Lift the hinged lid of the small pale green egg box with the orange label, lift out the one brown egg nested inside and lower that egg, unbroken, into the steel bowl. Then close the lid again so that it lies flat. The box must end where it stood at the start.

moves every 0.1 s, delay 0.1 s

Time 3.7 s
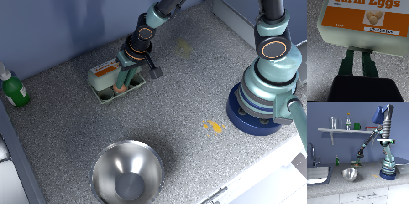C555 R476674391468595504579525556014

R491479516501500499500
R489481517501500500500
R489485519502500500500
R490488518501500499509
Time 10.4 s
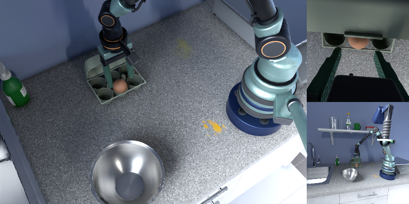C555 R475675393500600500585500553056

hold
R497509505
R495519509
R495521509
R497518505
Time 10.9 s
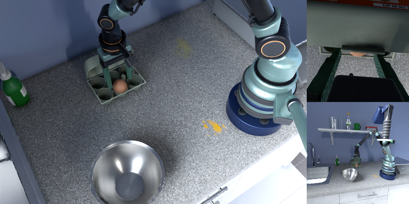C555 R474681396501600500585500553056

R499515502
R500512500
R500507500
hold
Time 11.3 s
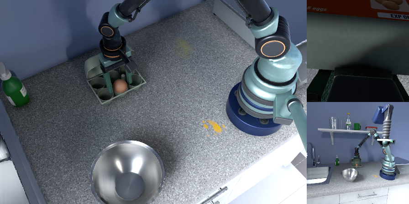C555 R473686397500600500585500553056

hold
R500500500500500500494
hold
hold
R500500500500500500494
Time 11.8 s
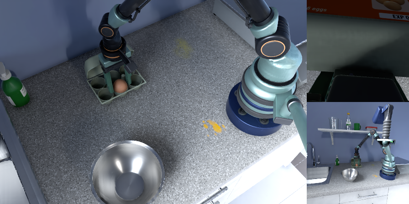C555 R473686397500600500585500553050

hold
R500500500500500500494
hold
R500500500500500500494
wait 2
R500496500
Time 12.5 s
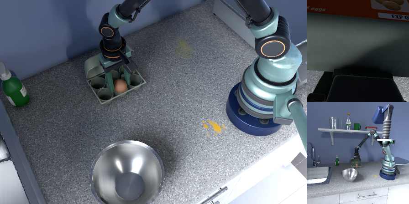C555 R473686397500600500585500553043

R500491500
R500483500
R500476499
R500470498
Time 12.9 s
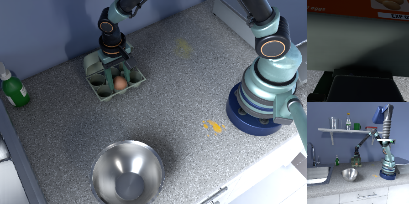C555 R473680396500600500585500553043

R501468493500498500500
R503472477500493500500
R505478460500488500500
R506482451500485500500
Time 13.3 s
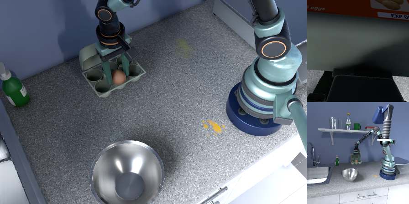C555 R474668387500600500579500561043

R507484449500484500500
R507487447500484500500
R507491447500484500500
R507495446500484499500
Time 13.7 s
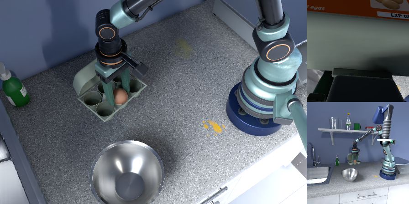C555 R477662364499600500563500578043

R507498446500484500500
R506500445500484500500
R506501445500484500500
R507501446500483500500
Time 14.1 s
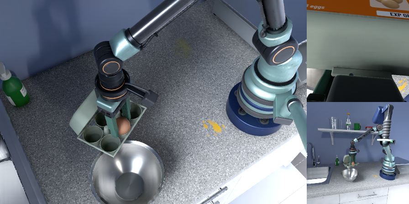C555 R480661341500600500543500590043

R506501447500484500500
R505501456500487500500
R504501469500490500500
R502501483
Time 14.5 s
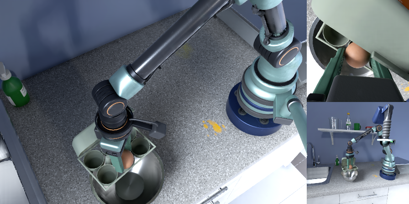C555 R483662322501600500524500597043

hold
hold
hold
hold
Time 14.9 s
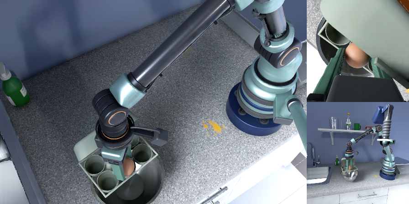C555 R483662321500600500523500597043

R498500502
R497500504
R497500506
R497500506
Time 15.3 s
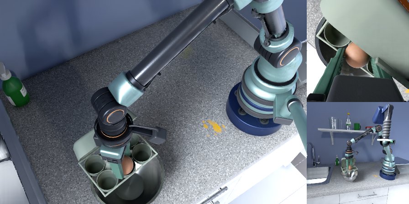C555 R482662322500600500523500597043

R497500505
R497500505
R497500506
R497500505
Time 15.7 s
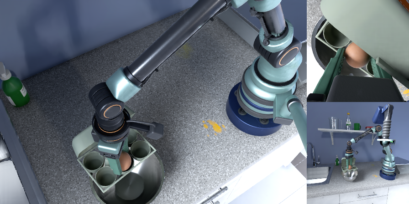C555 R481662325500600500523500597043

R499500502500503501500
R501500499500506501500
R502500498500507500500
R502500498500506500500
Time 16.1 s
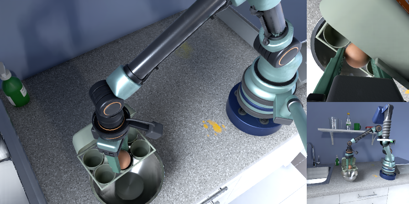C555 R481662325500600500529500596043

R501500499500504500500
hold
hold
R500499500500502500500
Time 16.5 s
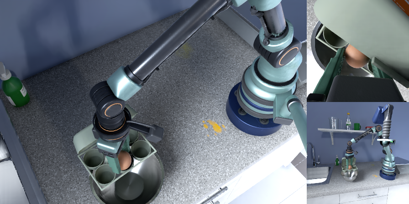C555 R481662324500600500533500594043

R500498500500505500500
R501497501500508500500
R501496501500510500500
R501497501500510500500
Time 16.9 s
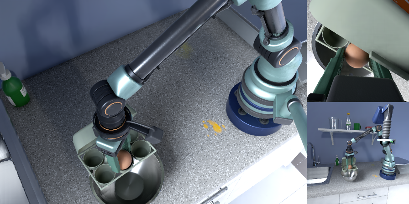C555 R481661325500600500543500590043

R501497501500510500500
R501498501500508500500
R501498500500506500500
hold
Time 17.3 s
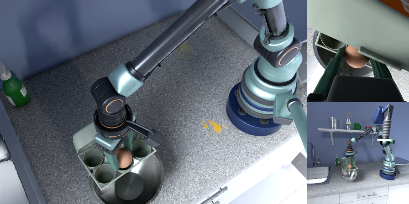C555 R482660325500600500554500584043

R500500500500501500500
hold
hold
R500493500500504500500
R501486499500508500500
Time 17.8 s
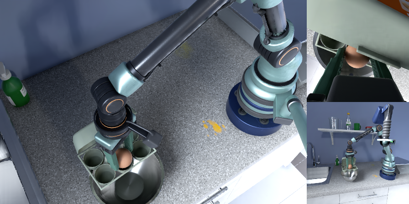C555 R482659325500600500556500583043

R503485496500511500500
R505487491500512500500
R510492483500512500500
R514497477500512500500
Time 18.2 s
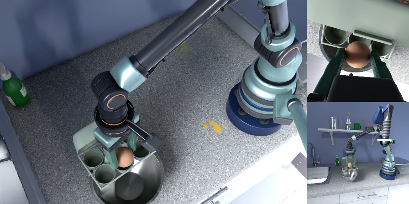C555 R484654321500600500569500572043

R516503476500511500500
R514508478500510500500
R509517486500506500500
R503526495500502500500
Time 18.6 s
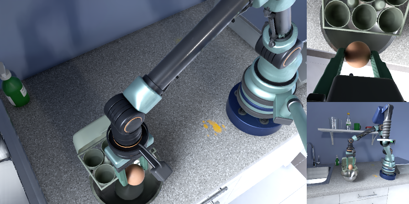C555 R490657312500600500579500562043

R500530500
R499530501
R499529502500500500500
R499527502
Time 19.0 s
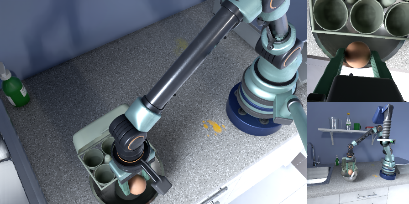C555 R490670312500600500579500561043

R498523503
R497521504
R496519505
R496517505
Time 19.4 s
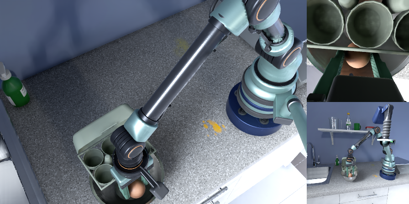C555 R488680314500600500579500561043

R497513504
R499510502
R500508501
R500507501500500500517
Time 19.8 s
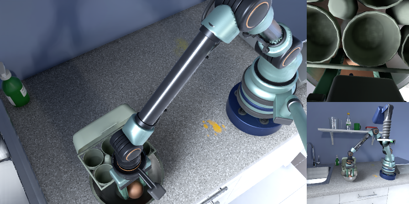C555 R488685315500600500579500561043

R499504500
hold
R500500500
hold
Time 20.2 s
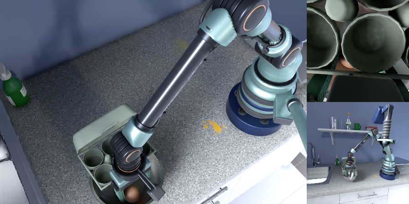C555 R487686315500600500579500561060

hold
hold
R501491499
R501480498500500500503
R501471498
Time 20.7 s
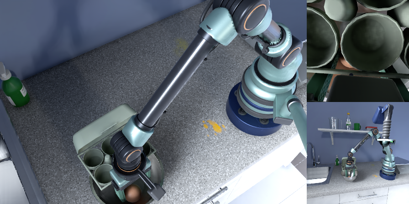C555 R488683315500600500579500561060

R501466498500500500506
R501462499
R500461500500500500505
R498462503
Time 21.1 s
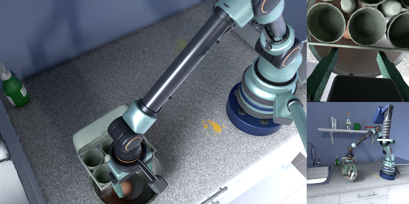C555 R488668314500600500579500561071

R495468507500500500505
R490481515
R486494523500500499504
R485501525
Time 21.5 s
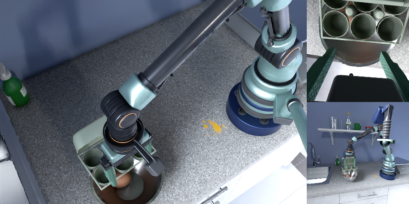C555 R485657319499600500579501561080

R487502521
R492501513500500500500
hold
hold
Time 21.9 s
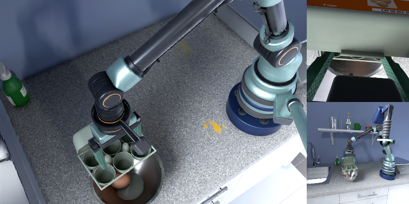C555 R481658327500600500579500561080

hold
R497505503
R494511507
R495513508
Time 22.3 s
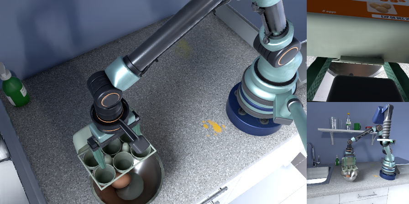C555 R479660328500600500579500561080

R497512506
R497510503
R499509501
hold
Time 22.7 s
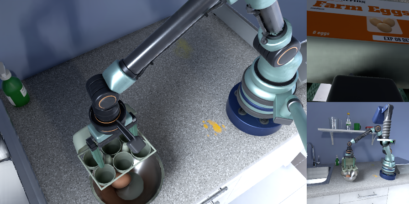C555 R478664330500600500579500561080

R500501500
hold
R500500500500500500496
hold
R500500500500500500496
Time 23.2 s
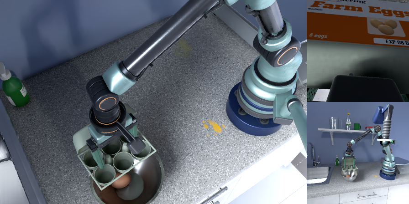C555 R478665330500600500579500561076

R500500500500500500496
hold
R500500500500500500496
hold
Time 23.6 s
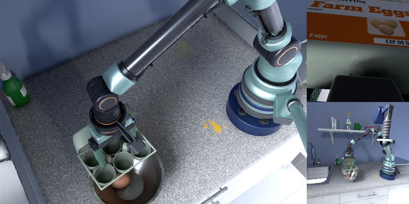C555 R478665330500600500579500561068

R500500500500500500496
hold
R500500500500500500496
hold
R500500500500500500496
R500500500500500500505
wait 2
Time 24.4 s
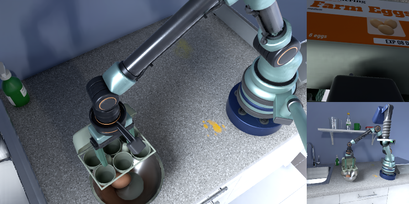C555 R478665330500600500579500561063

R500497500
R500494500
R500493500
R500493500
hold
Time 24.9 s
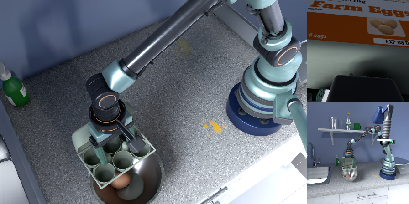C555 R478663330500600500579500561063

hold
hold
R499497510
R498494521500501500500
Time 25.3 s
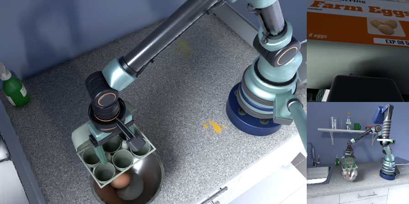C555 R478661331500600500579500562063

R496494531
R496496537500501500500
R496498543500502500500
R495500546500502500500
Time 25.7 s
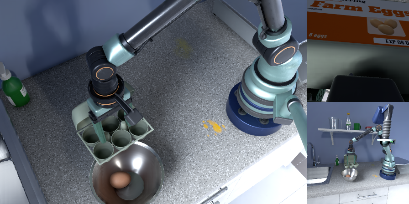C555 R477660347499600500580501560063

R495502548500502499500
R495504547500502499500
R495508546500502500500
R495513543500502500500
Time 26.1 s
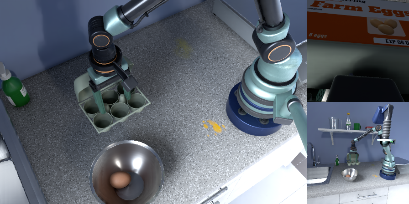C555 R474661367500600500582500557063

R496519542500502500500
R496522539
R496525537500501500500
R496526535500502500500
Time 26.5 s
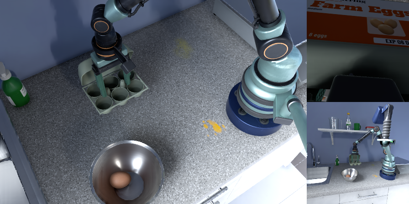C555 R473671385500600500583500556063

R496525534
R496524533500501501500
R497522524500501501500
R498519514
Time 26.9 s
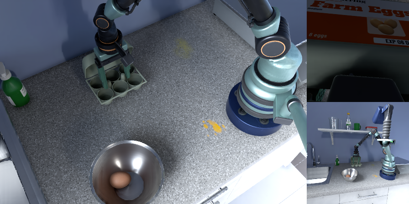C555 R471681398500600500584500554063

R499514507
R500509502
R500504500
hold
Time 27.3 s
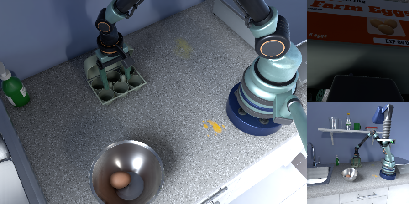C555 R471686400500600500584500554063

R500500500
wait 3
R500501500500500500516
hold
hold
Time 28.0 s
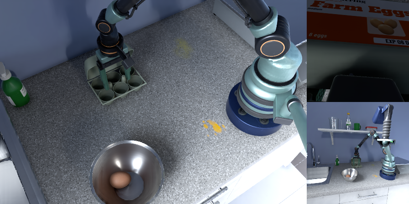C555 R471686400500600500584500554079

hold
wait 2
R501489497
R503479494500499500500
R506474490500493500500
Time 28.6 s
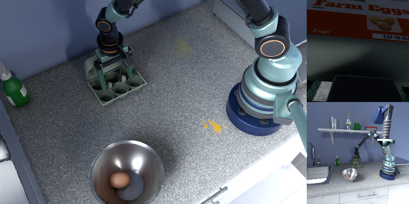C555 R472682399500600500584500554079

R509474487500487500500
R510475485500484500500
R510477484500482499500
R510478485500482499500
